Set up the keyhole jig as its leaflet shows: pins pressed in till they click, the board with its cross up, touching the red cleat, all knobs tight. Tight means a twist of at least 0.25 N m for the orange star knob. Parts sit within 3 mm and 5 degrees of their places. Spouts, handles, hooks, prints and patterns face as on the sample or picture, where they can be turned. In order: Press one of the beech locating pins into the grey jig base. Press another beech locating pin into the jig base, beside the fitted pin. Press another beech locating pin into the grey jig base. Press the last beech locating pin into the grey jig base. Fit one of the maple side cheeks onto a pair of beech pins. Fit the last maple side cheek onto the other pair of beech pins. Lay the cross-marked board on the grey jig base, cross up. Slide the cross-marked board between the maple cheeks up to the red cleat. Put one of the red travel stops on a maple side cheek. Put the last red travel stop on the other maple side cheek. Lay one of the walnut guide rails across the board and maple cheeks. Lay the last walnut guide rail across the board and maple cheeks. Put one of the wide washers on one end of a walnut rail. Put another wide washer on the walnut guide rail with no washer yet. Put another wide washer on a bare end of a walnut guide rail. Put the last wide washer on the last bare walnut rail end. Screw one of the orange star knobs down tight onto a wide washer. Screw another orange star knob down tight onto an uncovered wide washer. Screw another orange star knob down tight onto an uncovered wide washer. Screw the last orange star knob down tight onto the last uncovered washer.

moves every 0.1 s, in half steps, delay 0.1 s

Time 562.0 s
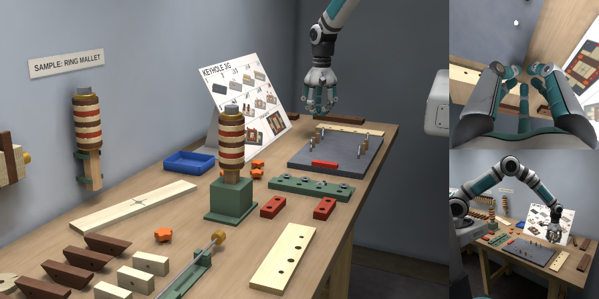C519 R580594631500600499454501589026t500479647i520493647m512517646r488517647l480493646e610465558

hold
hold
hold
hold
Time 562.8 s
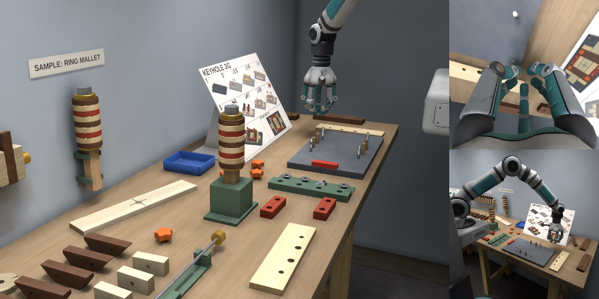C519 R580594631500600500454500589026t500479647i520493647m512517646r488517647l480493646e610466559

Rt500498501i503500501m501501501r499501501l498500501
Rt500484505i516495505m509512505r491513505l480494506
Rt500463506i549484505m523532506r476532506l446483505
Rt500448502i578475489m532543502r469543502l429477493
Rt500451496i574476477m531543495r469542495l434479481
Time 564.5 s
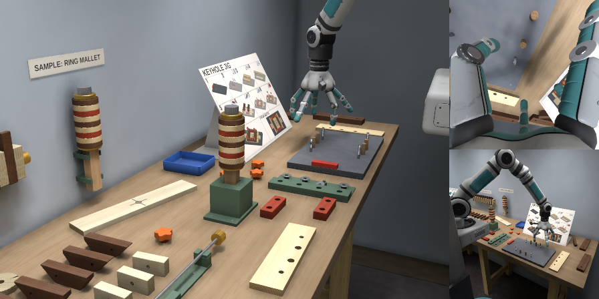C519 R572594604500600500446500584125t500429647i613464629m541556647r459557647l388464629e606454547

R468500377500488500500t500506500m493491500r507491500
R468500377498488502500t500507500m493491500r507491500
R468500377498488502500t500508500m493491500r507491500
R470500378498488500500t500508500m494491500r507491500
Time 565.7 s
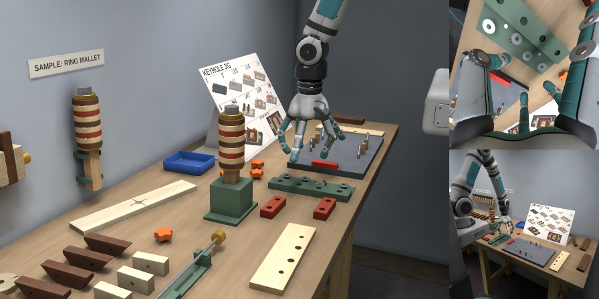C519 R551595525501600501425500566078t500452646i613464629m527538646r473538646l387464629e594442509

R467500379498488502500r499501500
R467500379498488502500
R467500379498488500500
R465500379498488500500
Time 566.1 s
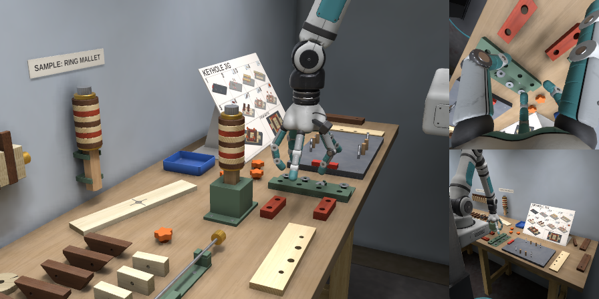C519 R544596499501600501420500559080t500452647i613464629m528538647r472539646l387464629e590442496

R467500379498488502500
R467502379498488502500
R467502379498488500500
R465500379498488500500
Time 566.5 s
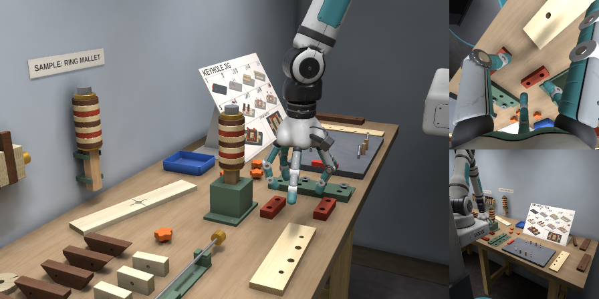C519 R537596473501600501415500552080t500452647i613464629m528538647r472539646l387464629e587445482

R465500379498488502500
R467500381498488502500
R471500392498488500500
R477504412498490500500
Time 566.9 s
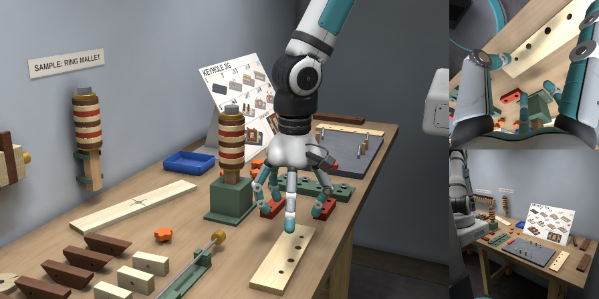C519 R530597447501600501410500544080t500452647i613464629m528538647r472539646l387464629e584450469

R484508438498494502500
R492510468
R498510489
R500506498500498500500
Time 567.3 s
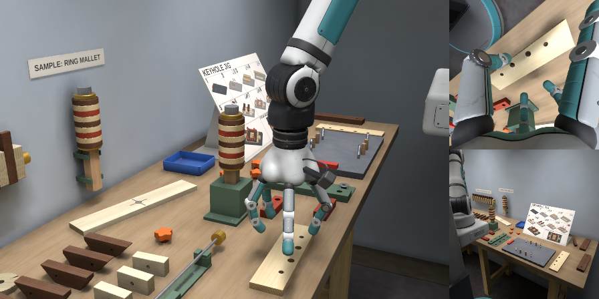C519 R528599439500600500409500542080t500452647i613464629m528538647r472539646l387464629e582453465

R502504500
R502500500
hold
hold
hold
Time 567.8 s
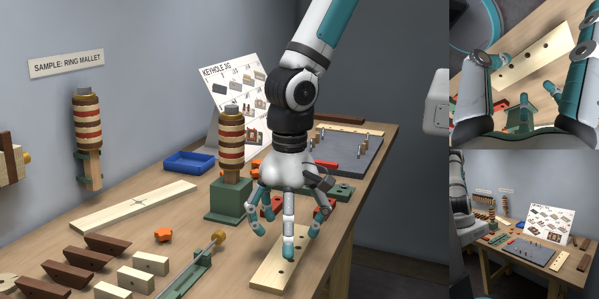C519 R528600438500600500409500541080t500452647i613464629m528538647r472539646l387464629e581454464

hold
hold
R504498503
R503498505
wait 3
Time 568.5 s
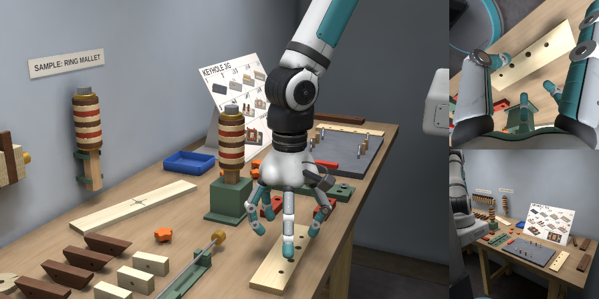C519 R528600439500600500409500541080t500452647i613464629m528538647r472539646l387464629e581454465

R502508500
R502522500
R500538500498502500500
R500548502
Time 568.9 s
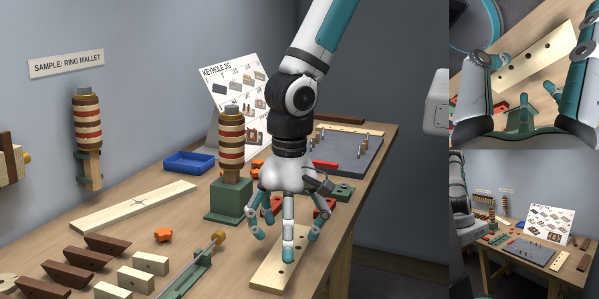C519 R528605439501600500409501541080t500452647i613464629m528538647r472539646l387464629e579457464

R502544502
R502534500500500502500
R502522500
R502510500
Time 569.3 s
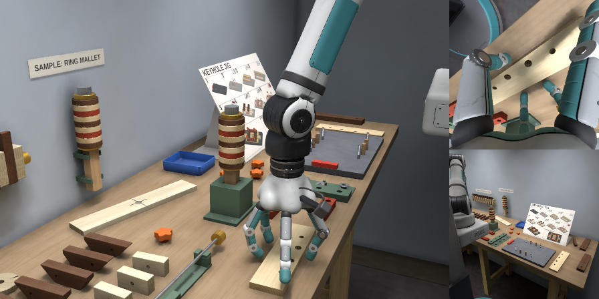C519 R527613439500600500409501542080t500452647i613464629m528538647r472539646l387464629e575463462

R502502500
hold
hold
R504498503t500502500m498499500r501499500
R504500503t500506500m496496500r503496500
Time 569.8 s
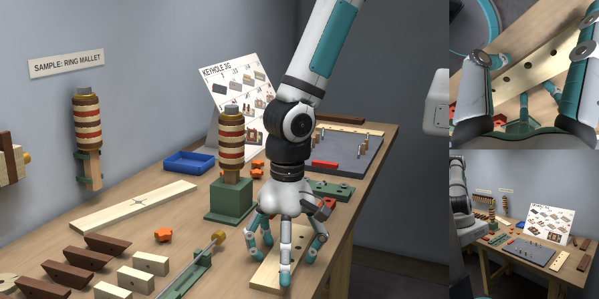C519 R527613439500600499409500542079t500452647i613464629m528538647r472539646l387464629e575463462

Rt500509500m495493500r505493500
Rt500510500m493491500r506491500
Rt500506500m494491500r506491500
Rt500500499m497495500r501499500
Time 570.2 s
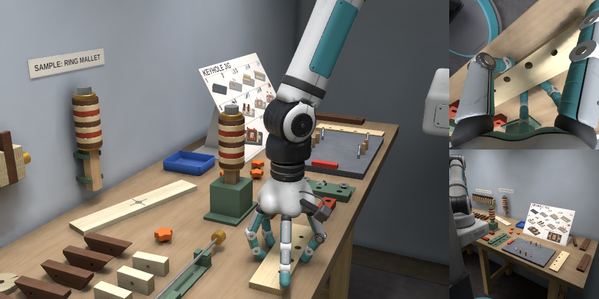C519 R527613439500600499409500542062t500461647i613464629m523531647r477532647l387464629e575463462

Rt500511496i499500501m495493497r505494497l502500501
R504500501t500523491i496501503m491487493r509487494l504501504
R504494503t500530487i493502506m487481490r513481491l506502505
R504486509t500528487m488480490l506502505
R507472528t500528487i494502505m489479491r511479491l506502505
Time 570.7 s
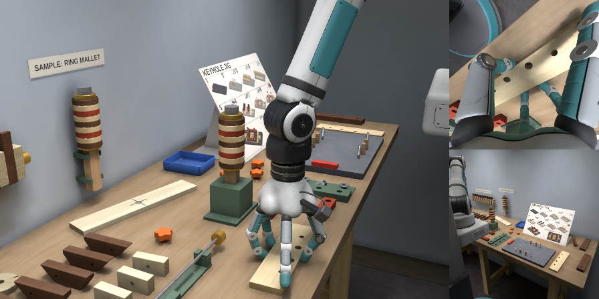C519 R527613439500600500409500542059t500463646i609465633m520531646r479531646l390465632e575463462

R512460549i494502505l506502505
R517450577i494502505m490478491r510479491l506502504
R521446596i494502504r509479491l506502504
R525444607i496501503l506502504
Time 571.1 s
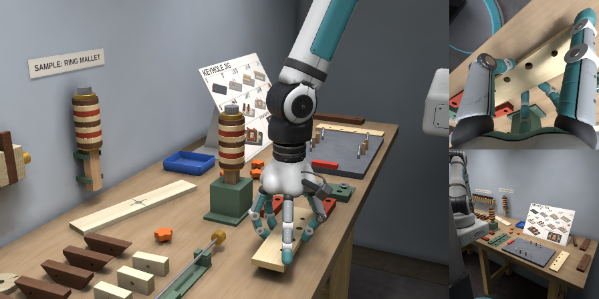C519 R530605452500600499409500542058t500463646i604466637m520531646r480531646l397467637e580453472

R526446611502502500500
R532452613i495502503r509478491l506502504
R539460610
R549474608i496502503m491477491r508478491l506502504
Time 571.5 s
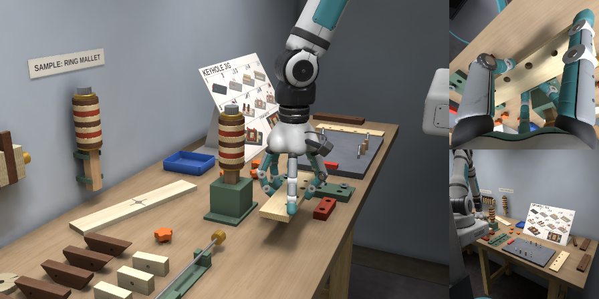C519 R536594475500600499409500542058t500463646i603466637m520531646r480531646l397466637e589443486

R560486608i494502504l506502504
R568492610
R570496608
R572498607502502498500i494503504m492477491r508478491
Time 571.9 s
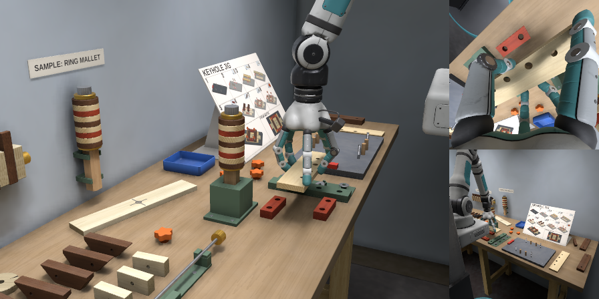C519 R548591498500600499409500542058t500463646i602466638m520531646r480531646l398466638e597438497

R572500607
R572498608
R572498608500502500500i494503504m493476490r507477491l506503504
R572498607
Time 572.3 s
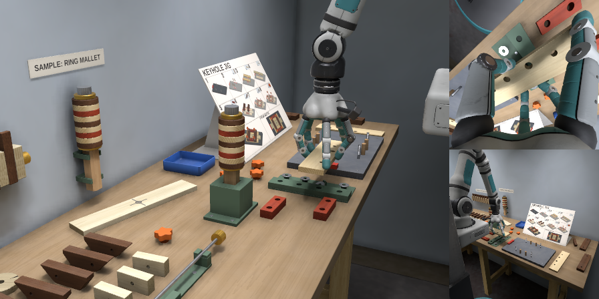C519 R563591521500600499410500543058t500463646i602466638m520531646r479531646l398466638e604436508

R570500606
R572500608
R572500608
R572498608502502498500m494476491r506477491l506503504
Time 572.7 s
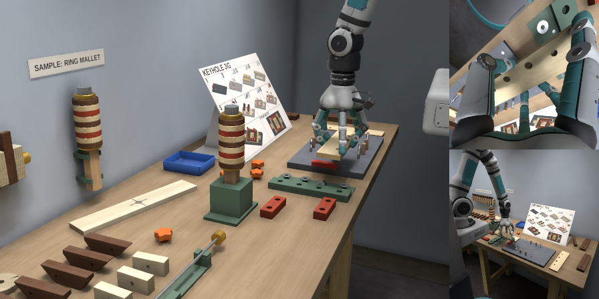C519 R578592544499600499410500544058t500463647i602466638m520531646r479530646l398466638e611436519

R570498608
R570500606
R567500601
R554502584
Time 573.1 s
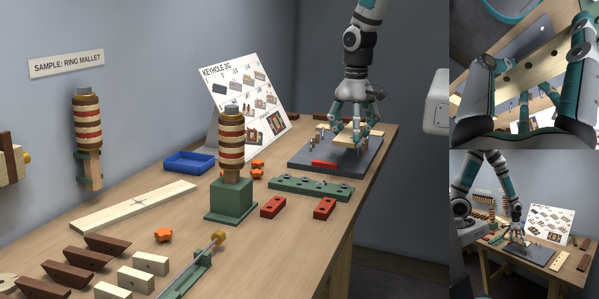C519 R593592566500600499410500545058t500463647i602466638m520530646r479530646l399466638e618438529

R540506563m495476490r506478491l506503504
R523512537
R511514517
R503514505m496476491r505478491
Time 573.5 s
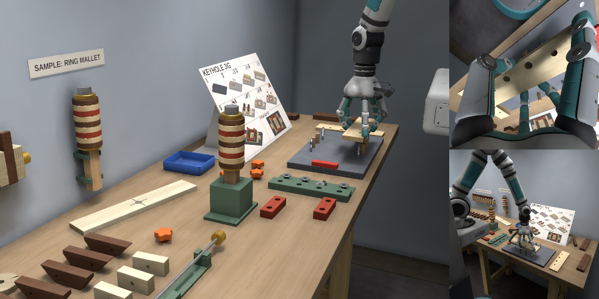C519 R600594578500600499410500545058t500463647i602466638m520530646r479530646l399466638e619441535

R502512500
R500510498
hold
R502502498
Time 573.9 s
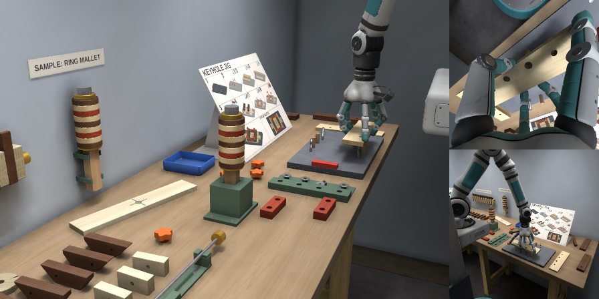C519 R600596578500600500411500545058t500462647i602466638m521530646r479530646l399466638e619443537

hold
Ri494503504m497476491r504478492
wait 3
R500498498
R499498496
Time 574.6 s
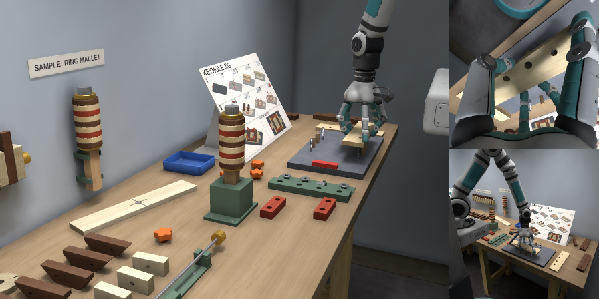C519 R600597578500600500411500545058t500462647i601466638m521530646r479530646l399466638e618443537

Rt500529486i494503504m498476491r503478492
hold
R502498500
hold
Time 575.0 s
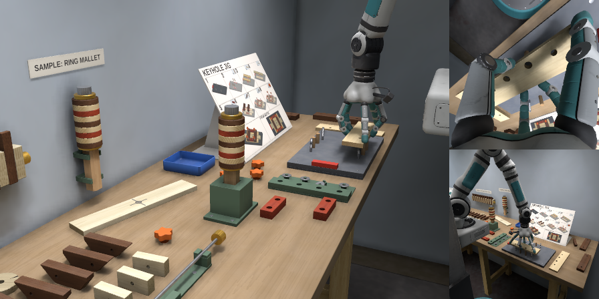C519 R600597578500600500410500545058t500462647i601466638m521530646r479530646l399466638e618443537

hold
R502502498500500498500
R500508498m499476491r502478492
R500514498498500498500
